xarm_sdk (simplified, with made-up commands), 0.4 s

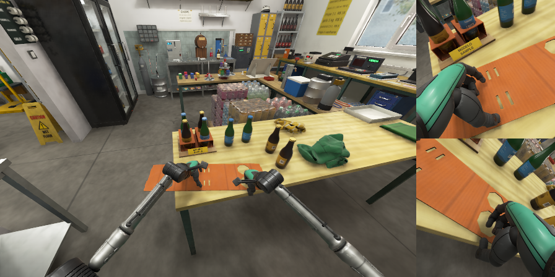R 469 -201 16, -1 0 -100, 100 -2 -1, 13, tips 17 27 106, 18 66 107, 7 44 74, -10 40 66, -21 39 59. L 524 18 32, 1 -35 -94, -100 1 -1, 49, tips 15 -3 124, 15 -90 125, 6 -44 74, -10 -40 66, -22 -39 60. Base. Camera 105 -3 593, 79 -3 -61, -4 -100 0
right.set_servo_cartesian([469.5, -200.9, 16.0, -179.6, 0.2, 89.0])
right.set_gripper_position(113)
right.move_thumb(17.3, 27.3, 105.9)
right.move_index(17.6, 66.4, 107.5)
right.move_middle(6.6, 43.7, 74.4)
right.move_ring(-9.7, 40.0, 66.0)
right.move_little(-20.9, 39.4, 59.1)
left.set_servo_cartesian([524.1, 18.5, 31.5, -179.1, -20.5, -90.9])
left.set_gripper_position(431)
left.move_thumb(15.3, -3.3, 124.0)
left.move_index(15.4, -90.2, 125.0)
left.move_middle(6.4, -43.6, 74.5)
left.move_ring(-10.2, -40.2, 65.9)
left.move_little(-21.6, -39.1, 59.6)
base.move(0.0, 0.0, 0.0)

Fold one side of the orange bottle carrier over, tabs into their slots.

right.set_servo_cartesian([469.0, -201.0, 14.5, -179.7, 0.1, 88.9])
right.set_gripper_position(114)
right.move_thumb(17.4, 27.0, 105.7)
right.move_index(17.8, 66.2, 107.4)
right.move_middle(6.6, 43.8, 73.8)
right.move_ring(-9.8, 40.1, 65.5)
right.move_little(-20.6, 39.4, 59.1)
left.set_servo_cartesian([524.3, 18.8, 32.0, -179.1, -20.5, -90.9])
left.set_gripper_position(432)
left.move_thumb(15.3, -3.2, 124.0)
left.move_index(15.5, -90.3, 124.9)
left.move_middle(6.4, -44.1, 74.3)
left.move_ring(-10.3, -40.2, 66.1)
left.move_little(-21.2, -39.5, 59.9)
base.move(0.0, -0.2, 0.0)
